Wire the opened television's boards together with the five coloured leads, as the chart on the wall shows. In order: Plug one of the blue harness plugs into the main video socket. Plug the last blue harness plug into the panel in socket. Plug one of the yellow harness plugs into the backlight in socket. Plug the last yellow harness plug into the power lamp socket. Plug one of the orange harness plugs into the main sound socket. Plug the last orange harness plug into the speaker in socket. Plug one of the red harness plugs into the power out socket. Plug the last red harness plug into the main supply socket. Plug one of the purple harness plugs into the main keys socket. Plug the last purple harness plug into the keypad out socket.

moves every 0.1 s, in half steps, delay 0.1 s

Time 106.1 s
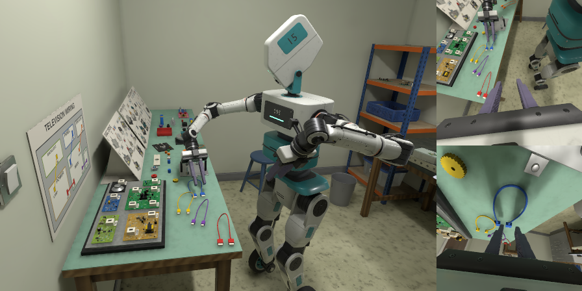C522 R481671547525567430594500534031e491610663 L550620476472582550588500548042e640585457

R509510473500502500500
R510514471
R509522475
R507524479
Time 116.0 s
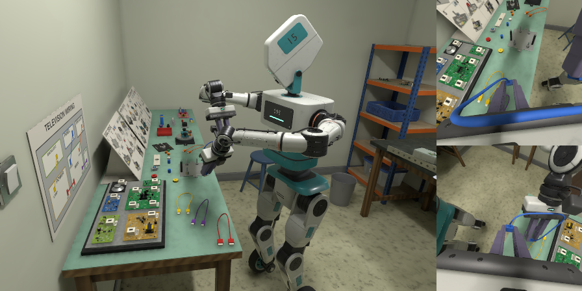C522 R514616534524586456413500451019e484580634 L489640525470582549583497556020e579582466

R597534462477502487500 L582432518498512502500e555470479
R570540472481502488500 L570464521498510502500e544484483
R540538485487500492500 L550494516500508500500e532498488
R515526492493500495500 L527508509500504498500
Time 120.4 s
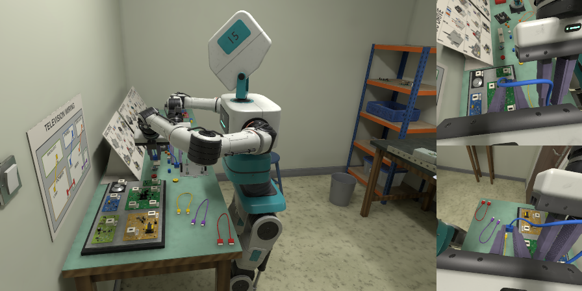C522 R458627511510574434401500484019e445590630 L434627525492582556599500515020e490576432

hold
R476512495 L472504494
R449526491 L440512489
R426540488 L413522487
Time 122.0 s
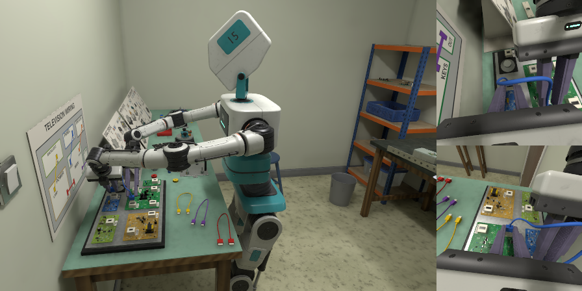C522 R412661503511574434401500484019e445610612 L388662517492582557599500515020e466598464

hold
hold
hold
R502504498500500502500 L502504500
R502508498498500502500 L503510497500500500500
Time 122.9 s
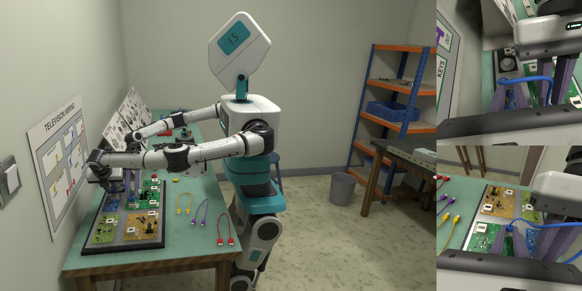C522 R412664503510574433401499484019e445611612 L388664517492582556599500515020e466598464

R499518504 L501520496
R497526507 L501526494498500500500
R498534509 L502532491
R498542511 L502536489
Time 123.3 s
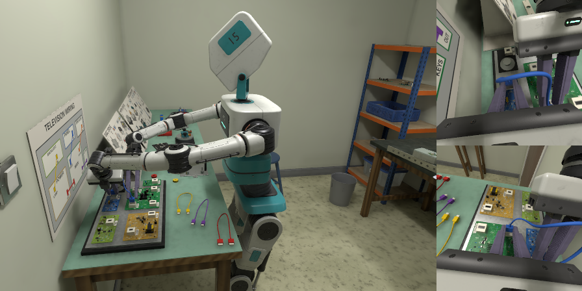C522 R412664503509572432401498484019e445613612 L388665517491581557599501515020e467600464

hold
hold
R497536507e500494492 L501522494
R499530504 L501516496
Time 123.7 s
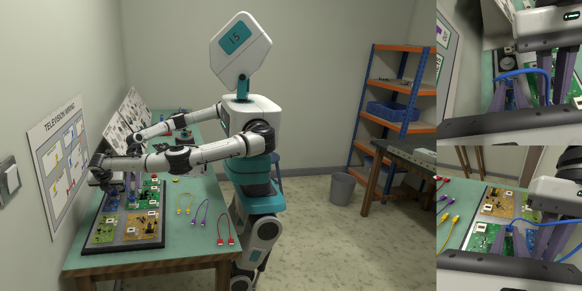C522 R412664503509571430401498485019e446614613 L388666517490581558599501515020e467601464

R500524502 L500510498
R500520502 L500504500
R500518502
hold
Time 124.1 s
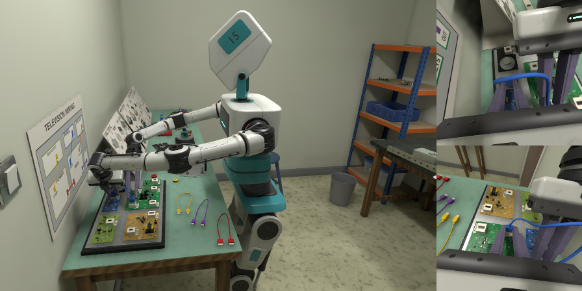C522 R412664503509572432401498484019e445612612 L388666517491582557599501515020e466600464

hold
R500508500
R500500500
R500492500
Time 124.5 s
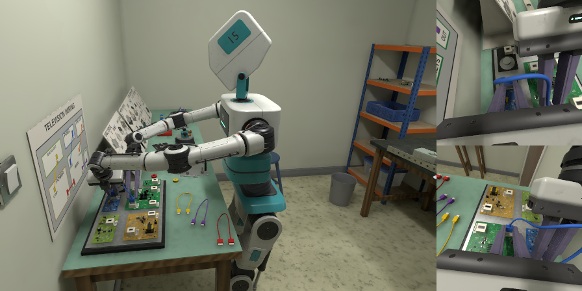C522 R412664503509573433401498484019e445611612 L388666517491582556599500515020e466600464

R500486500
R500486500
R500492500
hold
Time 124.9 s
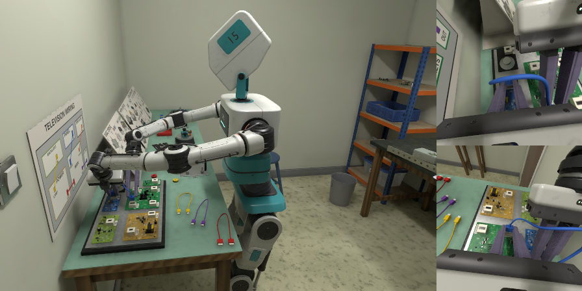C522 R412661503509574433401498484019e445610612 L388666517491582557599500515020e466599464

hold
R500500500
hold
R500502500496500499500
R500506502470498494500
R497510505449498491500
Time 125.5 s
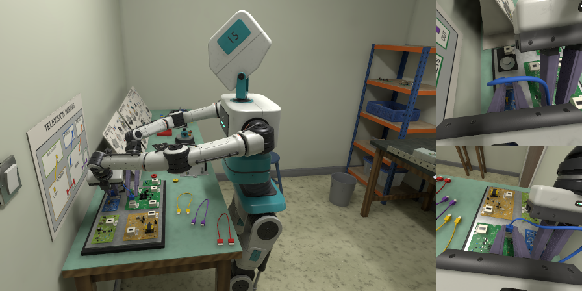C522 R412661503510573432401499484019e445610612 L388666517491582557599500515020e466599464

R493510508460500495500
R497508503
R500506498
R500510500
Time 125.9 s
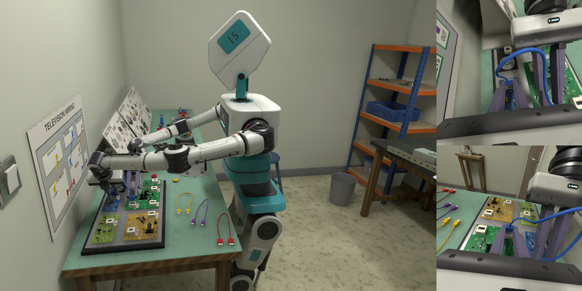C522 R412663504513553416401498484019e450623618 L388666517491582556599500515020e466599464

R498514502
R498516502
R499520506
R500526508e500502502
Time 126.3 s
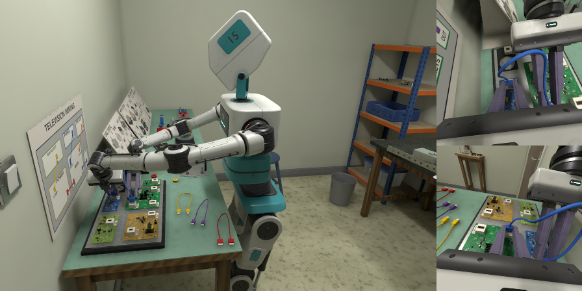C522 R412664504513552416401498484019e451624618 L388666517491582556599500515020e466599464

R498534509e500502502
R498536511
R498534511
hold
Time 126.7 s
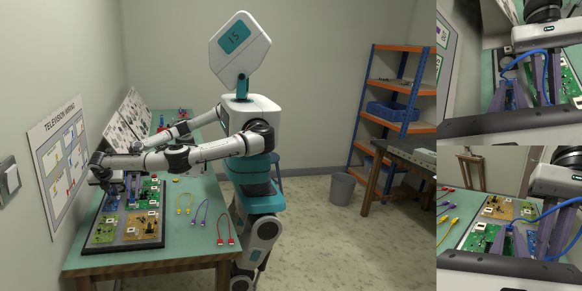C522 R412666504513551415401498484019e451625618 L388666517491582556599501515020e466600464

R497522507
R499516504
R498510502
R500506500
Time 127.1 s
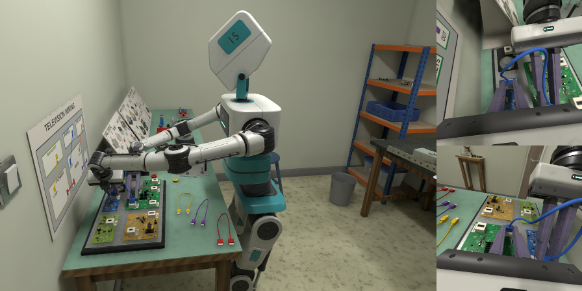C522 R412666504513551415401498484019e451625618 L388666517491582556599501515020e466600464

R500504500
hold
hold
R500504502502500500513 L500504500500500500513
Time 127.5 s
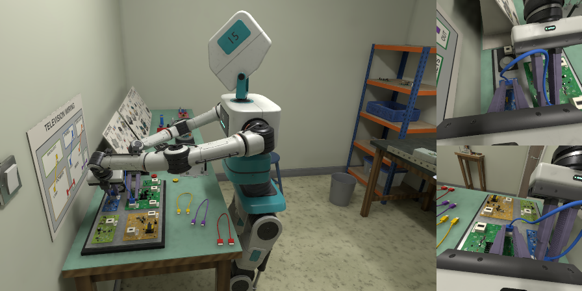C522 R412666504513553416401498484019e451624618 L388666517491582556599500515020e466600464

hold
hold
hold
hold
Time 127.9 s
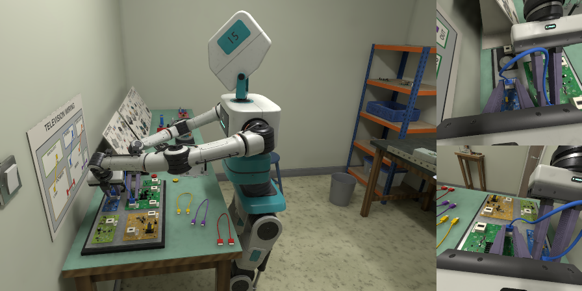C522 R412666504513553417401498484030e451624618 L388667517491582557599500515033e467600464

hold
R497490513 L502486489
R494476538 L505462474
R488458566 L506434456
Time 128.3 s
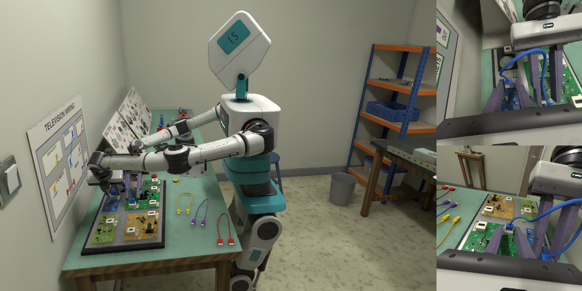C522 R411665506513554417401499484032e451624619 L388665515491582556599500515033e467599463

R487444587 L510414443
R487428587e505464570 L509402441
R490414574e501454559 L509396449
R495400552504498499503e495446542 L513390464500500498503e508442482
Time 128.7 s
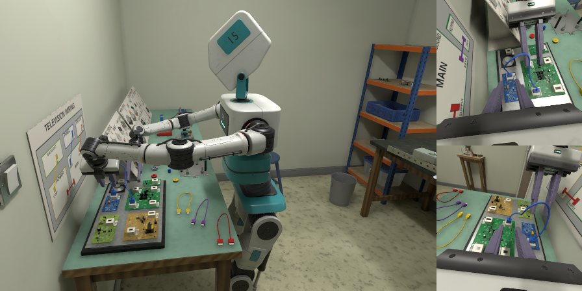C522 R409651524512554417401498484032e452619633 L390645503491582556599501515033e470591454

R500390535511498502500e488434521 L518388478500500498500e512440489
R506386527517500502500e484424512 L530388487e520444477
R515388529521500502500e487420507 L546394488e534450462
R528398541523500503500e495422513 L569412489e552464441
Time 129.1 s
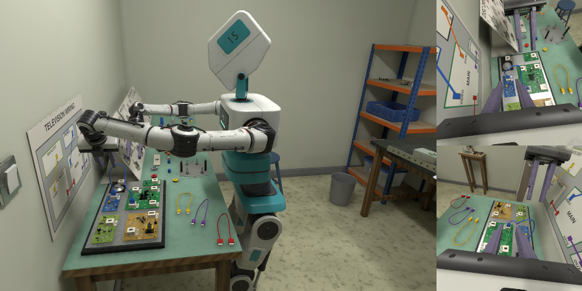C522 R409627532511561422401498484035e450604640 L395621498491582556599500515036e473578450

R541410556525498503500e506428525 L592438488502500500500e571478423
R553434572523500503500e517444541 L608468488e580490419
R566464586521500502500e532466561 L616492488e585504424
R572494595516498500500e545486574 L618512488e591518429
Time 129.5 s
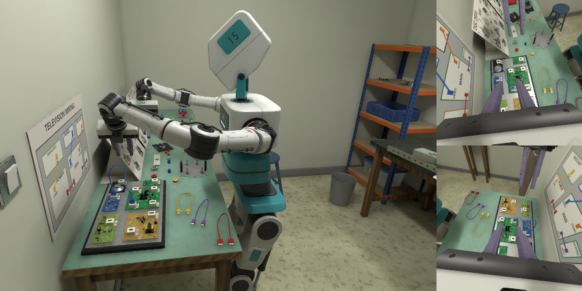C522 R419610546509575434401498485035e451589646 L416609495490582556599501516036e488572434

R573516596512498499500 L616526488e591522439
R572534595510498500500 L614536489e591524449
R572542593508498498500 L614542487
R571548591506498499500 L612546487
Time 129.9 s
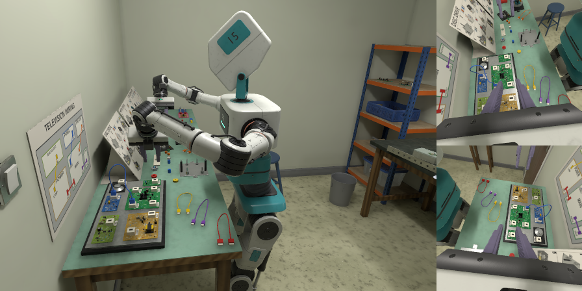C522 R435614567508580441401499485035e464588663 L441615493490582556599501516036e509577420

R569554589506498499500 L610550488
R560550577 L596546491
R546540557 L572538494
R528526535 L544526496
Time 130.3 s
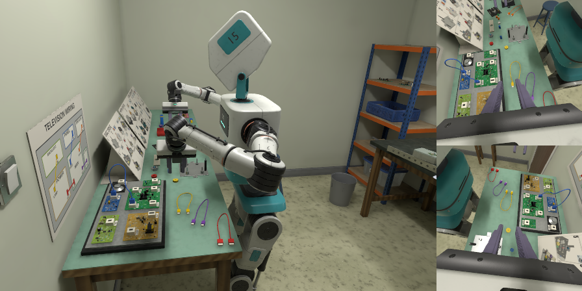C522 R449624584508582443401499484035e485591679 L463624490490582557599501516036e530584413

R511512514 L518512498
R503504503
L500502498500500498500
hold
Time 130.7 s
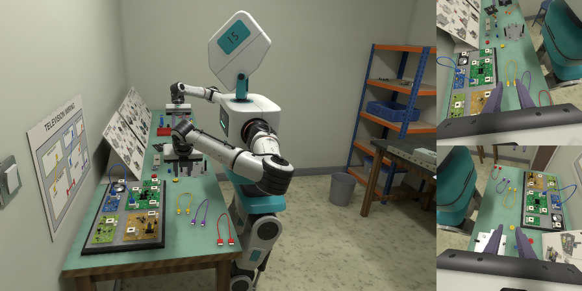C522 R451627587509582443401500484035e491590682 L467627490491582557599500516036e536586413

L500500500 B498500496
B493500482
R500500502 B487500465
L501498504 B481501450
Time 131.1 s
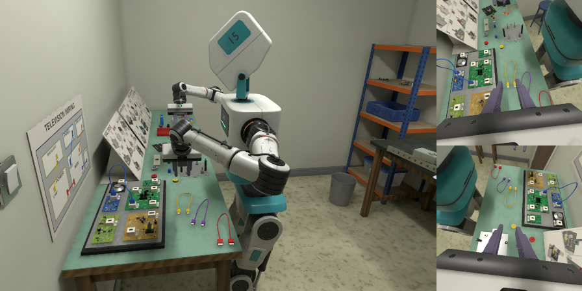C522 R454627591507582443401500487035e495590683 L466627493493582557599500512036e534586413

B478501442
R502500499500502500500 B478501440
R500500500 B480501447
R498500501500500500500 B485501459
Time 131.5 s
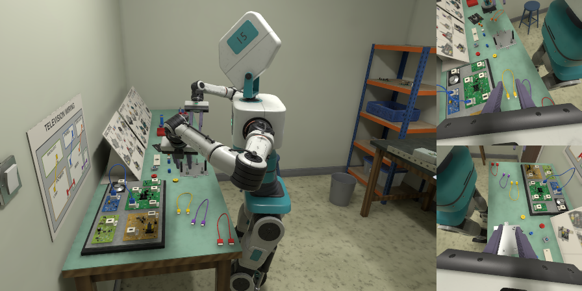C522 R472627606497582443400500505035e527590690 L467627508503582557600500495036e520586417

B491501476
B496500495
R496502497 L498502496 B495500514
B488499531
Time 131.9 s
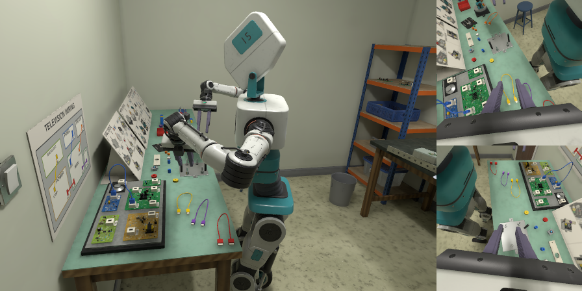C522 R479627610494582443401500511035e543590691 L468627512506582557599500489036e514586420

R503498496 B480499545
L505498497 B475499556
B471499563
R497500499500498500500 B469498567
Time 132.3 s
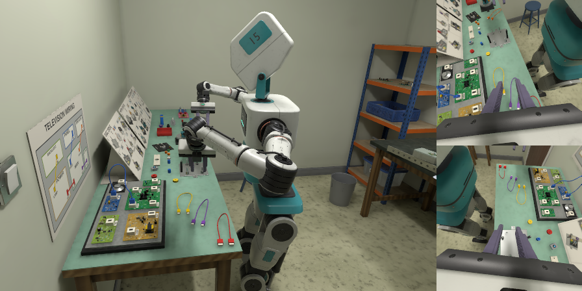C522 R480627598502582443400500496035e532590687 L484627499498582557600500504036e539586415

B469498568
B472498564
B476499555
B481499543
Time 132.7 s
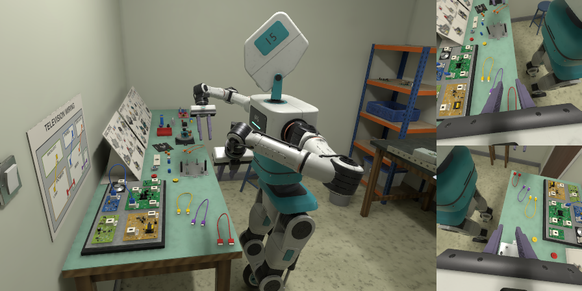C522 R486626581514582445403500475035e518591679 L510627485486582556597500524036e581586414

B487499529
R500502502 L498500502 B494500514
R498502504500502500500 L496500502
hold
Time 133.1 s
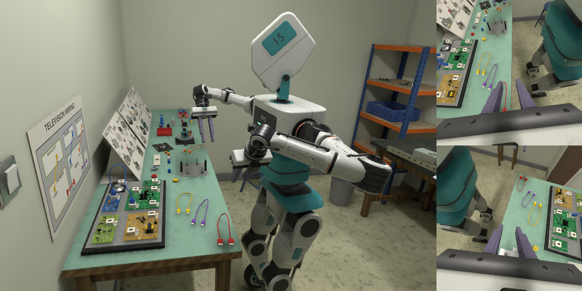C522 R489627576518582446405500468035e512590675 L520627482482582554595500531036e600586417

R500500500
hold
hold
hold
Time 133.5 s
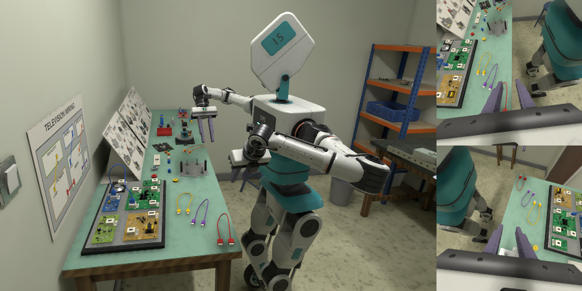C522 R488627576518582446405500469035e513590675 L519627482482582555595500531036e599586417

hold
B507500500
B520500500
B536500500
B547500501
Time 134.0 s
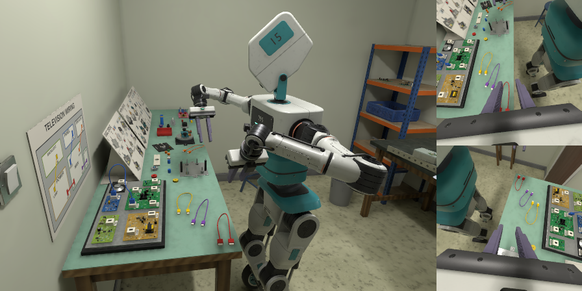C522 R484626574517582446405500469035e510590674 L514626480482582554595501531036e596586416

B553500501
B553500501
B546500500
B534500500
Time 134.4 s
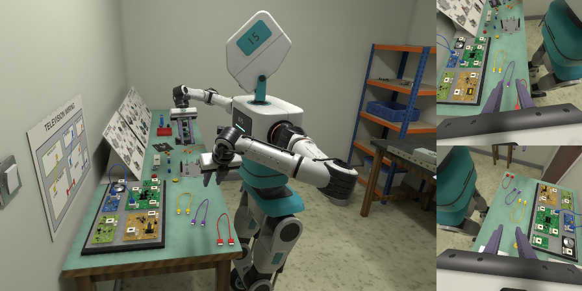C522 R461627567518582446405500469035e488590667 L492627473482582554595500531036e575586409

B518500500
hold
hold
hold
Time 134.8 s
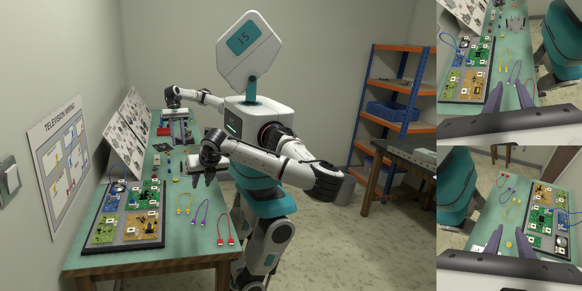C522 R455627565518582446405500469035e479590664 L486627471482582555595500531036e565586406

hold
hold
hold
hold
R508510469500500500488 L500500500500500500506
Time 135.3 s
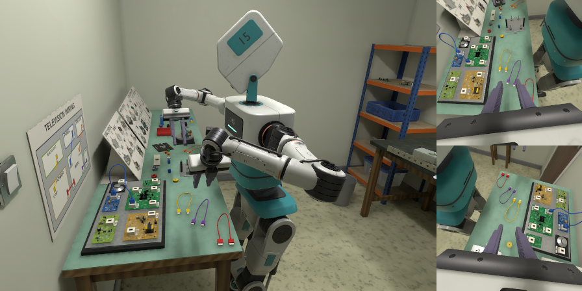C522 R455627565518582446405500469035e479590664 L486627471482582554595500531036e566586406

R518522439502496500500
R525532416508480504500
R529536408514466507500
R527536414519460511500e395512380
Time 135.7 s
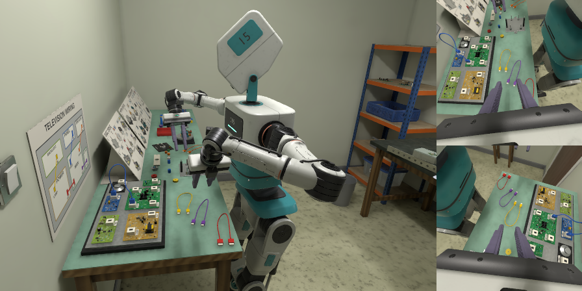C522 R458631553521584449407500462023e468593656 L486627471482582554595500531042e566586406

R524532426519456513500e415502383
R518528439517456515500e435498388
R515526447515456515500e452498395
R513526455513456515500e464494402
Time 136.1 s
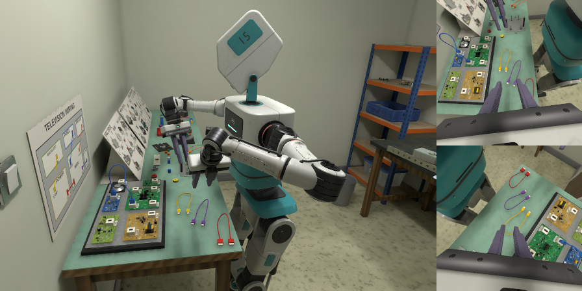C522 R463638537526592470424500435023e449595630 L486627471482582554595500531042e566586406

R512524461513456517500
R510520467511456519500
R508520469509456519500
R506520474507456522500
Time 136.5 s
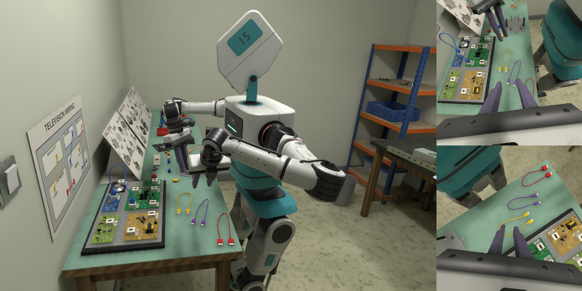C522 R466644528522597488451501413023e442593609 L486627471482582554595500531042e566586406

R507518478505456522500
R507518482503456522500
R505518484503456522500
R503516484501456522500
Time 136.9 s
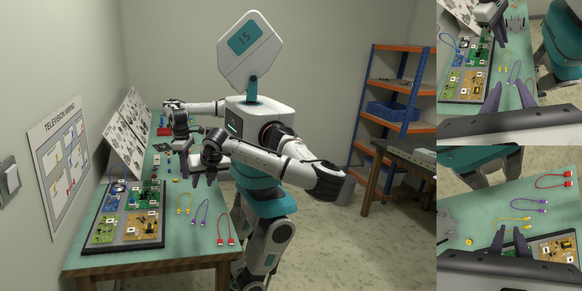C522 R467648523508600499483500401023e441591595 L486627471482582554595500531042e566586406

R501516486499456522500
R501516490497456522500
R501516490495456520500e501492488
R502516492493456520500e500492498
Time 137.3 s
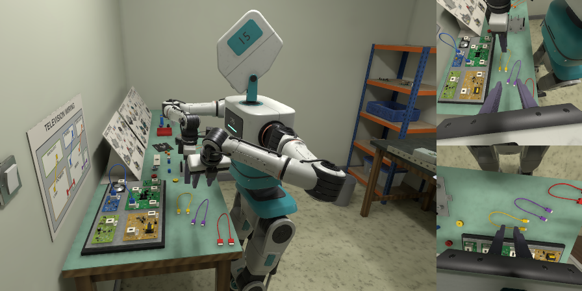C522 R468652520491600499517500401023e442590588 L486627471482582554595500531042e566586406

R502514492491456521500
R502514494491456519500
R500516496489456519500
R500516496487456517500
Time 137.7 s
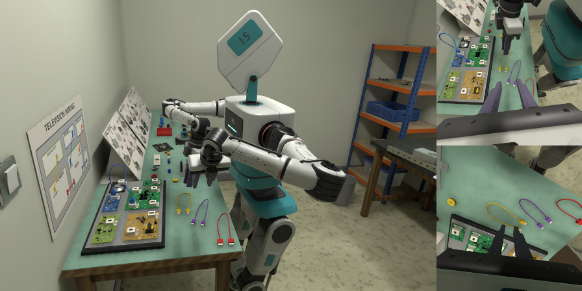C522 R468655518478597488549500413023e442589589 L486627471482582554595500531042e566586406

R500514496487456515500
R500514496485456515500
R500516496483456513500
R500516496481456511500
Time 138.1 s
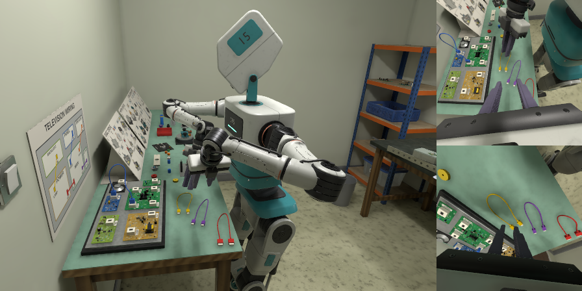C522 R468658517473591470575500434023e441591598 L486627471482582555595500531042e566586406

R500516498481456511500
R500516498481456509500
R500518498480456507500
R500518496478456505500
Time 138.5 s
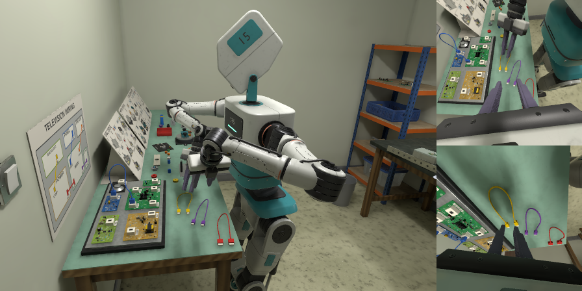C522 R468662516480584449593500463023e443596615 L486627471482582555595500531042e566586406

R500520496478454503500
R500520494478454501500
R502520492478458499500
R501522488482468499500e498474500
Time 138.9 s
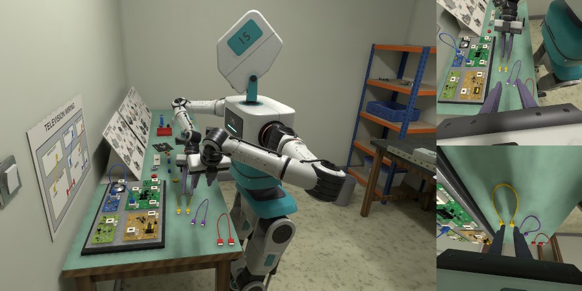C522 R468666515498574432600500497023e449596631 L486627471482582555595500531042e566586406

R499520486488478501500e487466477
R501512490
hold
hold
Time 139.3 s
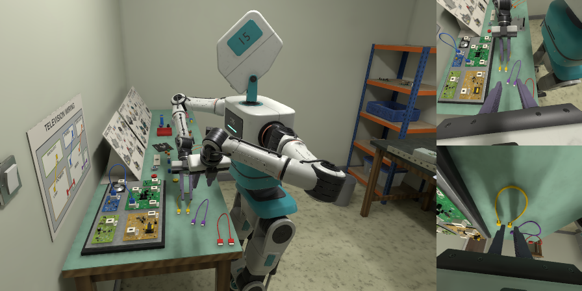C522 R468670513510567426599501514023e448591629 L486627471482582554595500531042e566586406

hold
R501504490500498500500
R505508478
R506512470500500498500
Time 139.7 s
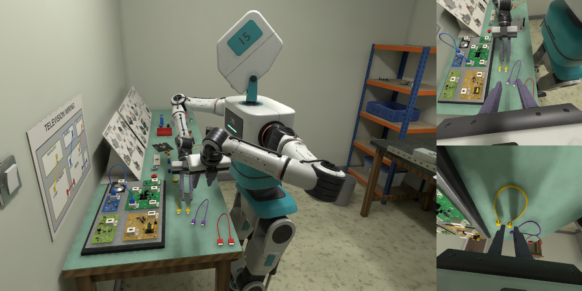C522 R468671512511567426599501515023e447592628 L486627471482582554595500531042e566586406

R504514470
R504518474500500500500
R505522478
R501522486
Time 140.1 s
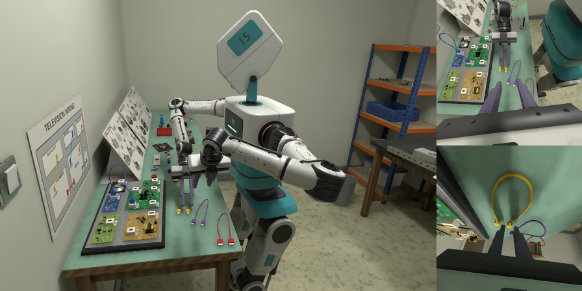C522 R469674506511567427599500515023e445597621 L486627471482582554595500531042e566586406

R500516494
R500508498
hold
hold
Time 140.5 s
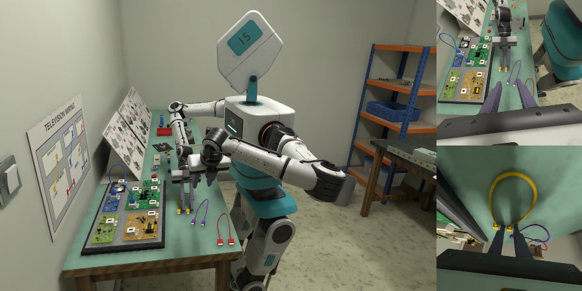C522 R470677504511567426599500515024e445600619 L486627471482582554595500531042e566586406

R500502498500500500476
hold
hold
hold
hold
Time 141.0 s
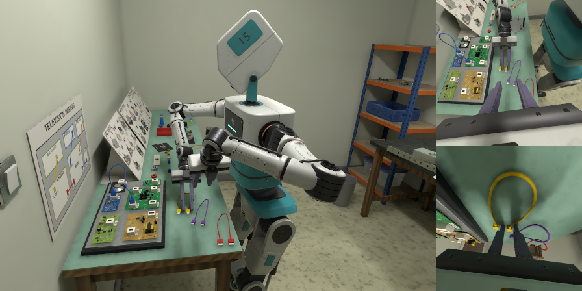C522 R470677504511567426599500515016e445600619 L486627471482582554595500531042e566586406

R502502500
hold
hold
R500486500 L500504496
